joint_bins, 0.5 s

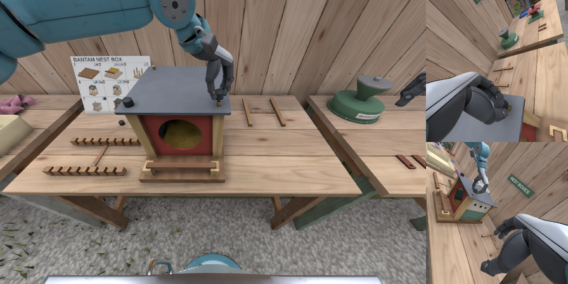R joints 69 114 -40 118 133 -58 -26, 356 -396 370, 21 15 -97, 79 55 26, 65, tips 15 7 124, 23 87 125, 6 87 125. L joints 119 20 -94 89 95 -62 31, 515 -15 323, -3 0 -100, -74 68 2, 21, tips 15 -29 124, 24 -65 125, 6 -64 125. Torso joints 328. Base. Head 0 48. Camera 140 0 532, 67 0 -74, 0 -100 0

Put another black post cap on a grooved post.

128 128 128 128 128 128 128 171 128 128 128 128 128 128 128 128 128 127 128 128 129 127 128 128 15 127 128 129 128 128 128 128 128 128 128 128 128 128 128 128
